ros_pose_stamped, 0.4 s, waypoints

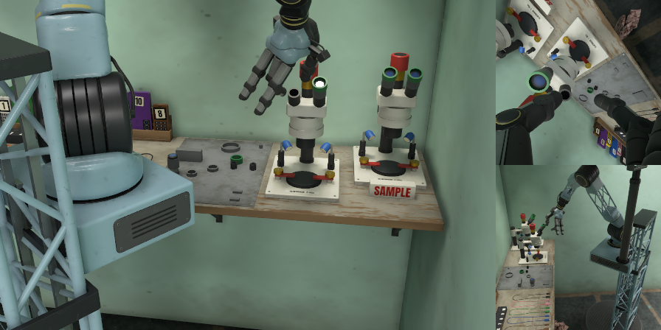R 642 92 339, 36 30 -88, -93 18 -32, 48, tips 0 -37 176, 30 125 157, 0 35 178, -30 123 159. Base. Camera -305 -753 717, 62 66 -43, 73 -69 -1
pose: {position: {x: 0.6415, y: 0.0923, z: 0.3391}, orientation: {x: -0.640, y: 0.729, z: -0.006, w: 0.241}}
gripper: {position: 0.0480}
thumb: {thumb_x: 0.0000, thumb_y: -0.0366, thumb_z: 0.1762}
index: {index_x: 0.0303, index_y: 0.1247, index_z: 0.1571}
middle: {middle_x: 0.0000, middle_y: 0.0347, middle_z: 0.1781}
ring: {ring_x: -0.0303, ring_y: 0.1229, ring_z: 0.1586}
base: {forward: 0.0000, left: 0.0000, turn_left: 0.000}

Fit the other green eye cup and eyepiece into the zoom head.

pose: {position: {x: 0.6231, y: 0.1918, z: 0.2924}, orientation: {x: -0.654, y: 0.746, z: -0.004, w: 0.127}}
gripper: {position: 0.0479}
index: {index_x: 0.0303, index_y: 0.1241, index_z: 0.1576}
middle: {middle_x: 0.0000, middle_y: 0.0349, middle_z: 0.1781}
ring: {ring_x: -0.0303, ring_y: 0.1250, ring_z: 0.1566}
base: {forward: 0.0002, left: 0.0000, turn_left: 0.000}
